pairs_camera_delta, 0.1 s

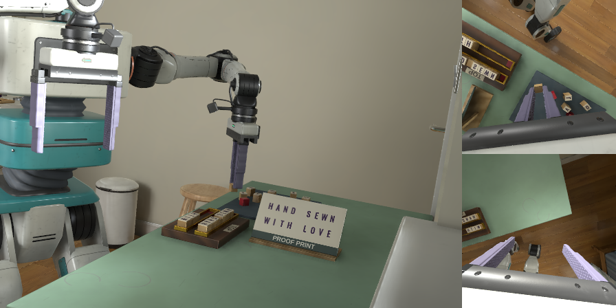R -281 -18 1017, -11 98 18, -73 4 -68, 128. L 14 76 1507, -10 98 17, -28 -20 94, 21. Base. Camera 418, 11 -98 -17

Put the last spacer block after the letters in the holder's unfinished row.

R: position x=+0 y=+0 z=+0 | L: position x=-18 y=-5 z=-42 rotation rx=+1.5 ry=-11.3 rz=-1.8 grip=-21 | base forward=+0 left=+0 turn_left=+0.0
